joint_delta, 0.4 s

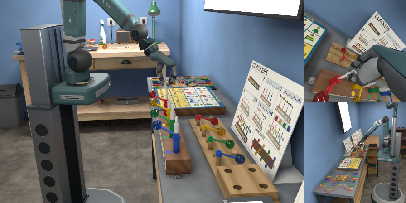R joints 9 -4 136 11 -3, 470 -55 201, -1 -3 -100, 99 -12 0, 6, tips 16 34 124, 24 54 126, 6 56 125. Torso joints 618. Base. Camera 657 -1297 541, -19 93 -32, 98 19 -2

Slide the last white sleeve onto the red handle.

R498546522431502494t502512496i498491497m500494497 B500500500
